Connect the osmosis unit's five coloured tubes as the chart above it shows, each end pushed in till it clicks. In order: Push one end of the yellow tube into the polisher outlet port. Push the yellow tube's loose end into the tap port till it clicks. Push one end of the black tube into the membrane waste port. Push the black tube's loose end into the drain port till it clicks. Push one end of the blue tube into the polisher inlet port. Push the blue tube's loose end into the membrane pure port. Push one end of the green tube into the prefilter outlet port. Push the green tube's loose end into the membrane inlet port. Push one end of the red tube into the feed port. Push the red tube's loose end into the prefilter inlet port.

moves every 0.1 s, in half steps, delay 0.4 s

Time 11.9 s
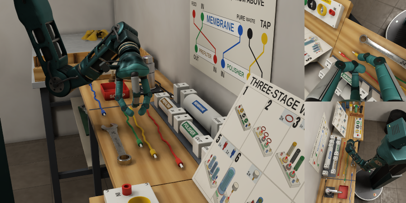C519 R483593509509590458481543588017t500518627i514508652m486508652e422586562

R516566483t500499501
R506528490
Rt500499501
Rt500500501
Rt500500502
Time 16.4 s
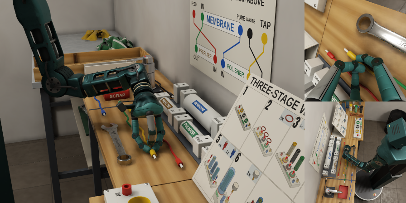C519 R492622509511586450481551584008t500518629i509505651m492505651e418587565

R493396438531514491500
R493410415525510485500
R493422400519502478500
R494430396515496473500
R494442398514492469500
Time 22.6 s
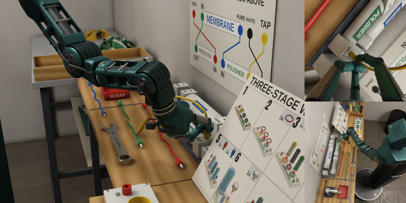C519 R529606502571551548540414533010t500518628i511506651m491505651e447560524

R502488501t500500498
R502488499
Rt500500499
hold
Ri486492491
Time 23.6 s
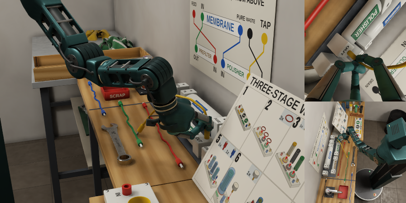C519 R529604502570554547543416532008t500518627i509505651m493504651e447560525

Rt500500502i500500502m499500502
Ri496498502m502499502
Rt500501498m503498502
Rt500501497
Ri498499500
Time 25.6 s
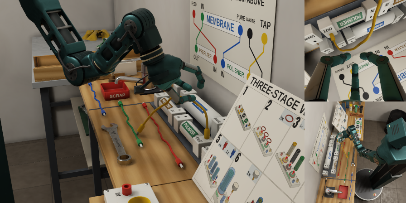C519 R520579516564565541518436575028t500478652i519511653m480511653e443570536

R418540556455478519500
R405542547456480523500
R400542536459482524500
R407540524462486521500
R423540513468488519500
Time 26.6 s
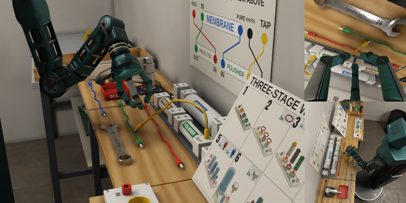C519 R482600538531595499492503600029t500477652i520511653m480511653e413588566

hold
hold
Rt500507500i484491496m506497500
R500500500i478487487
Ri479488487
Ri482490485
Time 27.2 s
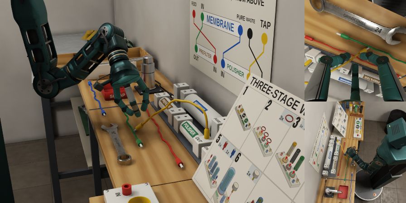C519 R482604538529596497491506599029t500477652i520511653m480511653e410588566

Ri488493486
Ri492495489
hold
hold
hold
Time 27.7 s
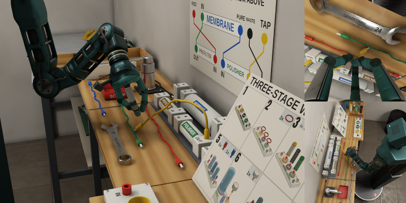C519 R482604538529596497491505599010t500484652i493496637m486508653e410588566

R500514506508504500500
R500526515515508500500
R500534516519510501500
R502534516519508501500
R505536511
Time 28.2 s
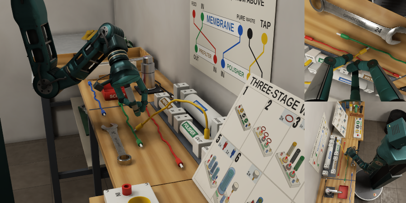C519 R482605539529596499493503600014t500484652i488493629m486508653e410588566

R508534506
R507526504
R506518500
R504510499
R502504499
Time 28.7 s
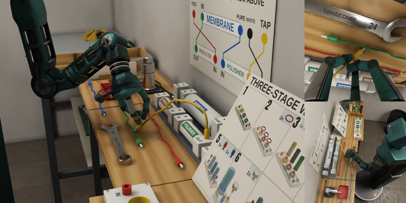C519 R483614542529595508498492600014t500484652i488493629m486508653e408588566

hold
hold
Rt500511498m508495499
Rt500515496m516491491
Rt500514495m517490489
Rt500520490m521488485
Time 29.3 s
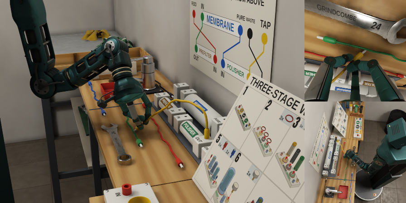C519 R484616542529595508498492600014t500484652i488493629m486508653e408588566

Rt500526486m521488485
hold
hold
Rm522488484
hold
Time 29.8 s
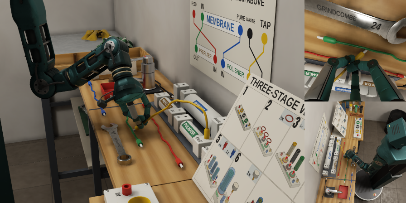C519 R484616542529595508498492600007t500491652i488493629m490506653e408588566

hold
Rm515491489
Rm516491489
Rm517490488
hold
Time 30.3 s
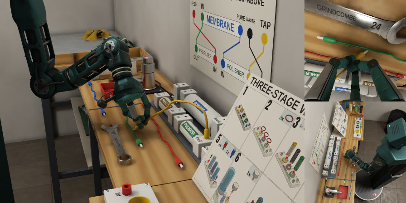C519 R484616542529595508498492600007t500492653i488493629m489506653e408588566

hold
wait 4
R502478499
R505450496
R513420488496502495500
R523404479492504492500
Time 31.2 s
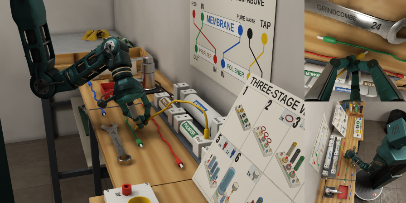C519 R484616542529595508498492600007t500493653i488493629m488507653e408588566

R542406463486506487500
R558420448481506483500
R569440435474508482500
R574456430472508481500
R580468428469506479500
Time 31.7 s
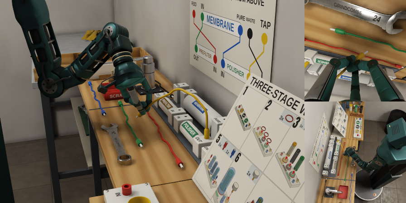C519 R487599539533594504499496600007t500493653i488493629m488507653e421586564

R581476427467504478500
R586482428467502478500
R589486432467498478500
R591496439467492478500
R591510448467488480500
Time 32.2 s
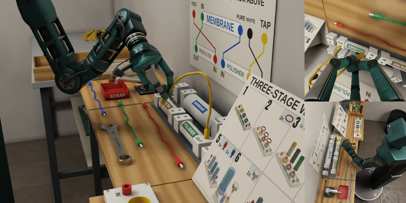C519 R507585521548585480507520598007t500493653i488493628m488507653e432582561

R592526458472486481500
R590536465478484481500
R588528465487482477500
R581516463496484472500
R563510466501488475500
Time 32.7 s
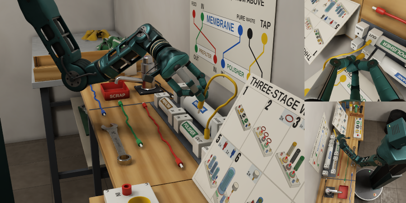C519 R531584503563567460508546589006t500493653i488493628m488507653e438579558

R541514474503492481500
R521518488503494489500
R509520495
R504516499499498498500
hold
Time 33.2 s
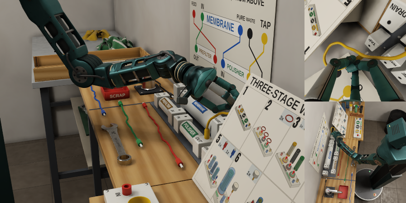C519 R551588494579550465507551586006t500493653i488493628m488507653e445574552

R500506500
hold
hold
hold
hold
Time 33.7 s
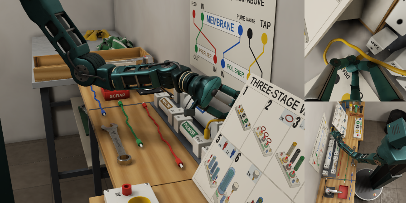C519 R553592493582547467507550586006t500493653i488493628m488507653e445574551

R498504494509500495500
R495508489517500493500
R492512486521500494500
R492512486519500495500
R495512491
R499512496504500499500
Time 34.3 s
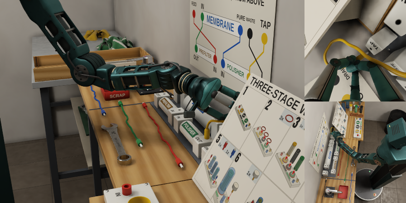C519 R553593492583547470508544589007t500493653i487493628m488507653e445574550

R500512500
R501508502
R502506508
R503502512
R504502513
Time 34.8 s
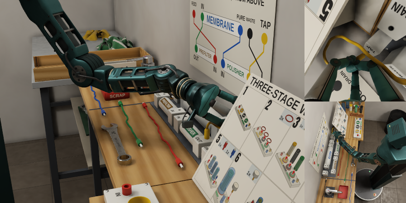C519 R552596490584547474508536593007t500493653i487493628m488507653e444574548

R503502512
R503504510
R502504508m517490489
hold
R500504506m516491489
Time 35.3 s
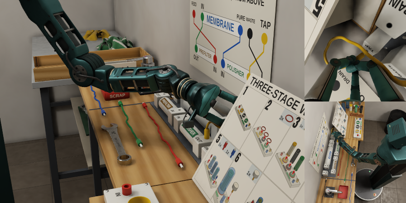C519 R553596492584547474508536593007t500493653i487492628m488507653e445574549

hold
hold
R501496504
R501488504
R501488504
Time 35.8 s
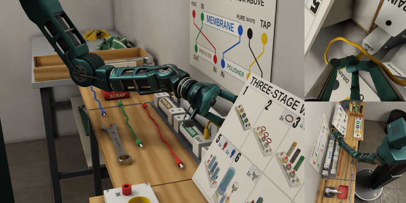C519 R553596493584547474508536593007t500493653i487492628m488507653e445574550

R500492500
hold
R499496498
hold
hold
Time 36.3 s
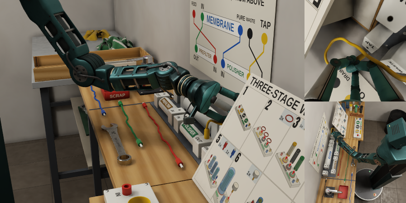C519 R553594493584548474508536593007t500494653i487493628m488507653e445574550

R497502490497500497500
R495504481495500495500
R496508485
R498512492
R499512498
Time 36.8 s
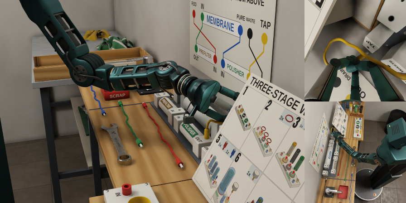C519 R553594493584547474509537593007t500494653i487493628m488507653e445574549

R500510500
R502506506
R505502509
R503502512
R503504512
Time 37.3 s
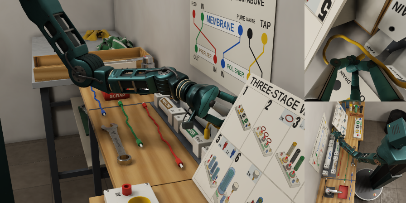C519 R552596491585545473509538592007t500494653i487493628m488507653e444574549

R503502510
R502502508
hold
hold
hold
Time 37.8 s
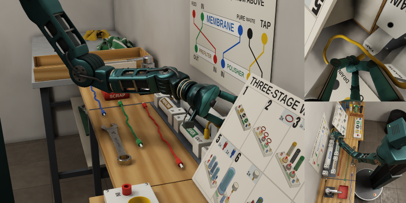C519 R553596492585545473509538592007t500494653i487493628m488507653e445574550

R499494502
R499486502
R501486502
R499490498
hold
hold
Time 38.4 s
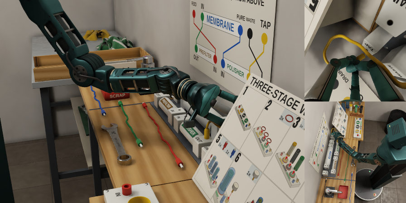C519 R553595493585545473509538592007t500494653i487493628m488507653e444574550

hold
R493502483502500499500
R489506468504500501500
R491508474
R497510488
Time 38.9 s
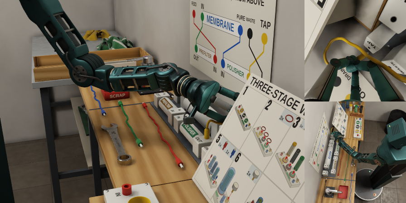C519 R553593493585545473509538592007t500494653i487493628m488507653e444574550

R499512498
R500510500
R502506508
R504502513
R504502513
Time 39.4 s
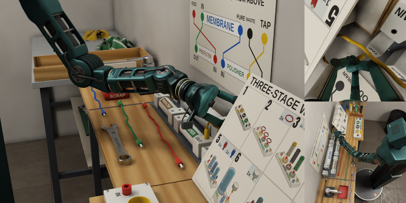C519 R551595488585546474509536593006t500494653i487493628m488507653e444574548

R503500512
R502500508
R502500508
hold
hold
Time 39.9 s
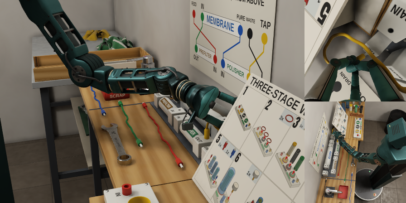C519 R552596490585546474509536593007t500494653i487493628m488507653e444574549

hold
hold
R498492501
R498486501
R500486500
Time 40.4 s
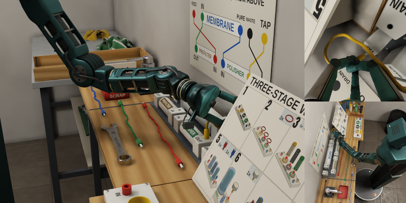C519 R553596491585546474509536593007t500494653i487493628m488507653e444574549

R499490498
hold
hold
hold
R499500502490500501500
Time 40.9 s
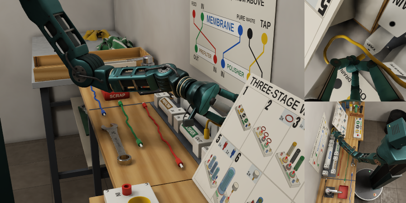C519 R553594491585546474509536593007t500494653i487493628m488507653e444574549

R499500504480500503500
R500500506476500505500
R502500506478500504500
R501500504484500502500
R501500502
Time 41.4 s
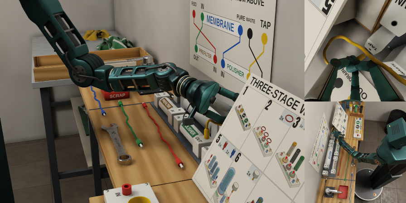C519 R552594491584546472509541591006t500494653i487493628m488507653e444574550

hold
hold
R500504500499500504500
R499508498500500508500
R500508500500500506500
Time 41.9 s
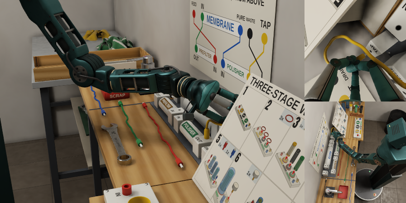C519 R553593492583544466508553585006t500494653i487493628m488507653e444575551

R500508500
R500508500
R500508500
R501506502
R502504506
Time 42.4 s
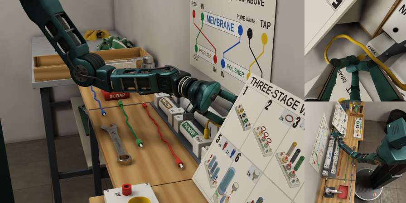C519 R553595492581547466505553585007t500494653i487493628m488507653e445574551

hold
R500502506
hold
R501502504
hold
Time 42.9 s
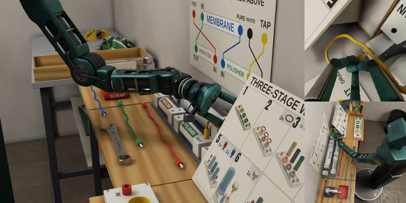C519 R553596492581547466505553585007t500494653i487493628m488507653e445574551

hold
R501510504
R501520504
R499526504
R499534504
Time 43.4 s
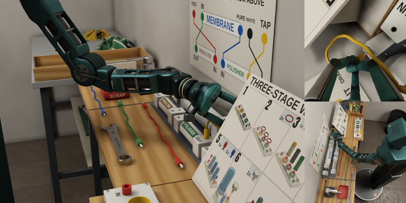C519 R553596493581547466505553585007t500494653i487493628m488507653e445574551

R499540504
R499540504
R497548505
R497556505
R497564505
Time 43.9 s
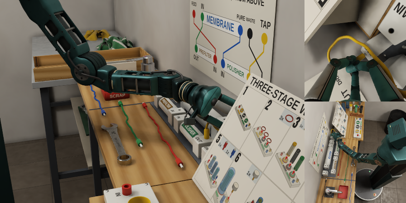C519 R554598493582546465506553584007t500494653i486492627m488507652e447573551

R497570505
R495570505
R496568507
R513512496501500502500
hold
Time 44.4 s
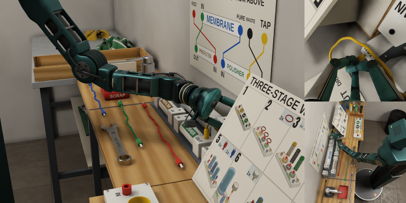C519 R554599492583543465508554584008t500494652i486492627m487508652e448572550

hold
R506514500
hold
R506512500
hold
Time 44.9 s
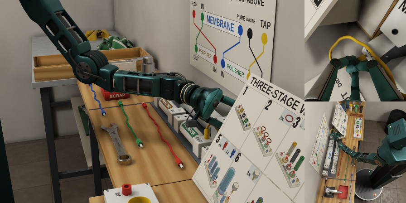C519 R554599492583544465507553584007t500495652i487492627m487507651e448572550

R504510501
R502508501
R502506501
hold
R502504499
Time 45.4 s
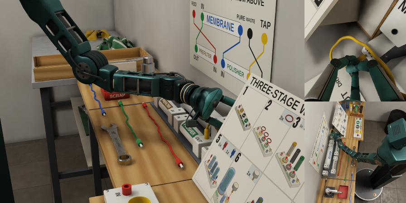C519 R554599492583544465507553584007t500495652i487492627m487507651e447572550

R500502500
R500500500
Rt500487505m497501500
Rt500471506m496502500
Rt500471506m495503500
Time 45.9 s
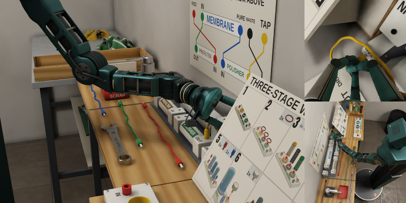C519 R554599492582545465507553584007t500495653i487492627m487507652e447573550

Rt500481502m498501500
Rt500505498m501499501
Rt500514496m503498501
Rt500515495
Rt500509496
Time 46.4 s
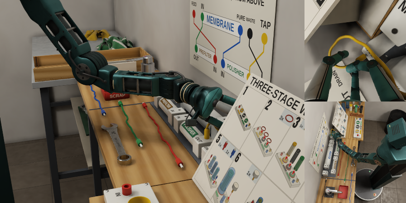C519 R554598492582545465507553584029t500466659i487492628m483510652e447573550

hold
Rt500502499
hold
hold
R495502505511500501500
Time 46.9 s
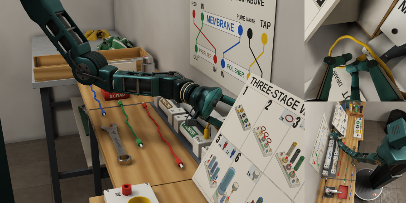C519 R554598492582545465507553584016t500484653i487492628m486508653e447573550

R493500510521500502500
R494500508519500501500
R495502505
hold
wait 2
Rt500515496m516491492
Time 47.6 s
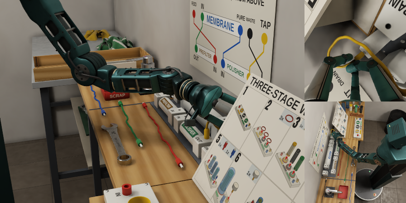C519 R553598493582549470506544590015t500484653i487492628m486508653e446573550

hold
Rm513492493
Rt500516493m520489486
R499504502t500520490m521488484
hold
hold
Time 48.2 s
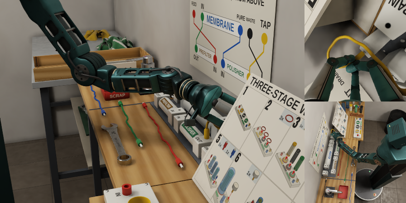C519 R553598493582549470506544590007t500490652i487492628m491505652e446574550

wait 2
R497512503
R497520503
R497528503
R497534503
R497540503
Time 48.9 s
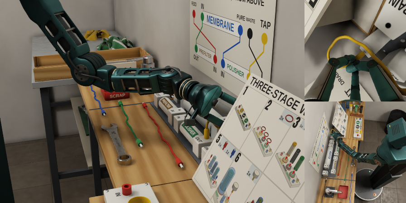C519 R553598493582549470506544590007t500491653i487492628m491505652e446574550

R497546503
R497548503
R495548504
R495548504
hold
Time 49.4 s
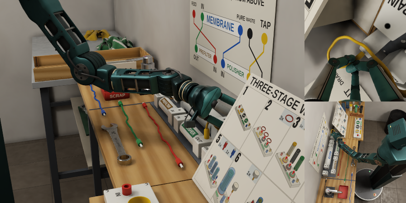C519 R554599493583547470507544589007t500491653i487492627m491505652e447573550

hold
R493554504
R493558504502500508500
R495552504
R493552504
hold
